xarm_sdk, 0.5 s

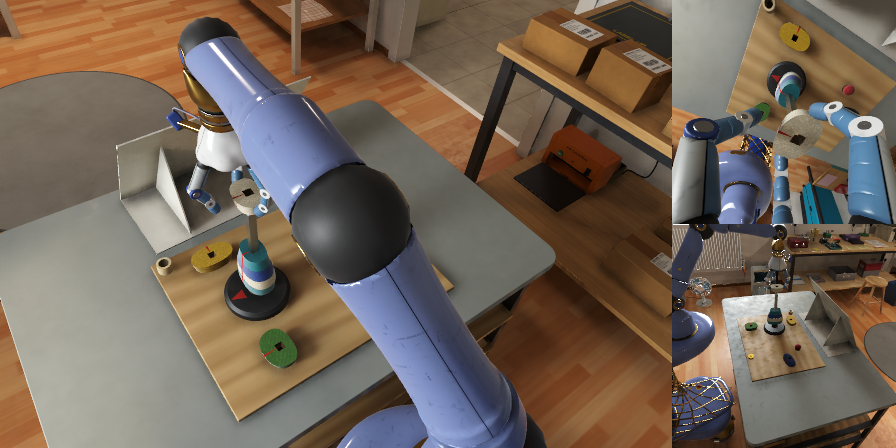R 551 -95 289, -2 -3 -100, -34 -94 4, 65, tips 0 -36 146, 38 18 146, -39 18 146. Base. Camera 115 278 861, 37 -56 -74, -79 -61 6
arm.set_servo_cartesian([551.2, -94.9, 288.6, 177.7, 0.6, -19.9])
arm.set_gripper_position(390)
arm.move_thumb(0.0, -36.5, 145.6)
arm.move_index(38.3, 18.0, 146.2)
arm.move_middle(-39.1, 18.2, 146.4)
base.move(0.0, 0.0, 0.0)

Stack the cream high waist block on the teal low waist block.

arm.set_servo_cartesian([552.0, -94.5, 253.9, 177.5, 0.8, -20.0])
arm.set_gripper_position(302)
arm.move_thumb(0.0, -36.3, 145.5)
arm.move_index(28.2, 15.9, 144.8)
arm.move_middle(-28.5, 16.5, 144.9)
base.move(0.1, 0.2, 0.0)
